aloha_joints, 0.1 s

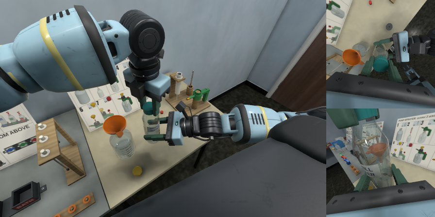R joints 56 62 -68 127 -143 13 19, 429 -106 959, 50 81 -31, 85 -52 2, 55. L joints 117 -5 -86 79 97 -94 -154, 423 -113 1075, 0 -1 -100, -85 -52 0, 37. Torso joints 468. Base. Head -24 47. Camera 145 -33 1386, 62 -28 -74, -41 -91 0
[2.037, -0.095, -1.509, 1.377, 1.701, -1.636, -2.686, 0.34, 0.982, 1.078, -1.185, 2.221, -2.497, 0.222, 0.336, 0.50, 0.468, 0.000, 0.000, 0.000, -0.422, 0.828]

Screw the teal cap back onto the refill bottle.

[2.037, -0.094, -1.517, 1.388, 1.691, -1.631, -2.675, 0.00, 0.998, 1.083, -1.195, 2.223, -2.476, 0.221, 0.340, 0.41, 0.468, 0.000, 0.000, 0.000, -0.421, 0.829]
